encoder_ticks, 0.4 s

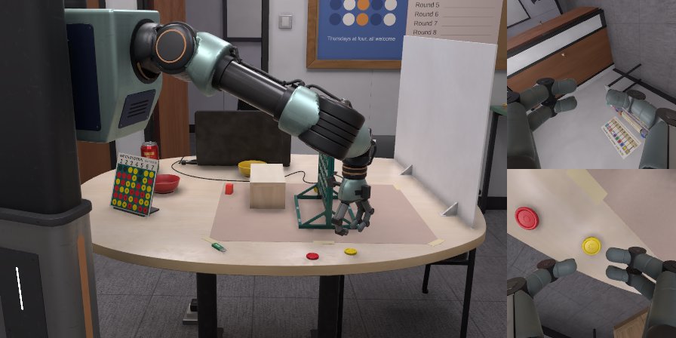R joints -17 68 95 66 -75 32, 370 -537 55, 0 0 -100, 89 -45 0, 31, tips 0 -25 129, 12 23 131, -12 24 131. L joints 40 33 118 1 -100 -1, 603 461 488, 76 50 -42, -57 19 -80, 32, tips 0 25 130, 12 -24 131, -12 -24 131. Torso joints 698. Base. Camera -846 -715 570, 90 33 -28, 34 -94 0
1860,2818,3129,2802,1192,2411,31,0,-25,129,12,23,131,-12,24,131,2502,2419,3396,2054,909,2034,32,0,25,130,12,-24,131,-12,-24,131,698,0,0,2048

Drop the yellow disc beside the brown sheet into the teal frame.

1913,2706,3071,2704,1161,2355,32,0,-25,129,12,24,131,-12,24,131,2502,2419,3395,2054,909,2034,32,0,26,129,12,-23,131,-12,-24,131,698,0,0,2048
